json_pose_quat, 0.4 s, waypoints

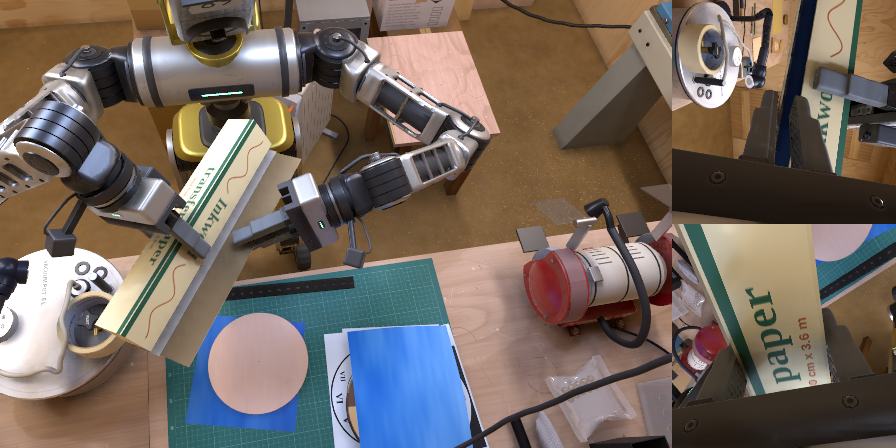R 457 -62 422, 26 42 -87, -46 -74 -49, 51. L 457 17 411, 17 -95 -26, -17 -28 94, 11. Camera 732 46 1043, -40 14 -90, 18 98 8
{"right": {"position": [0.457, -0.062, 0.422], "rotation": [0.245, -0.930, 0.267, -0.070], "gripper": 0.051}, "left": {"position": [0.457, 0.017, 0.411], "rotation": [0.598, 0.792, -0.020, 0.120], "gripper": 0.011}}

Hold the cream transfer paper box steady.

{"right": {"position": [0.453, -0.068, 0.423], "rotation": [0.342, -0.898, 0.258, -0.099], "gripper": 0.048}, "left": {"position": [0.457, 0.017, 0.408], "rotation": [0.605, 0.788, -0.015, 0.115]}}
